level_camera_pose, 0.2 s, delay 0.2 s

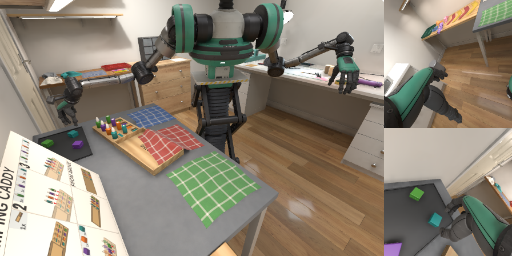R -614 432 776, 1 100 2, -93 0 37, 40, tips 15 19 125, 23 74 125, 6 74 126, -10 40 66, -21 39 60. L 687 290 833, 0 100 0, 17 0 99, 96, tips 15 12 123, 21 -106 124, 4 -106 125, -13 -107 122, -28 -104 102. Base. Camera 512, -1 52 85, 100 2 0
R346608444501600502407500537040t500500500i500500500m500500500r500500500l500500500 L672572458500600500517500599096t500500500i500500500m500500500r500500500l500500500 B500500500

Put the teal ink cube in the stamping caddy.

R344611442500600502408499539040i500499500 L672573458
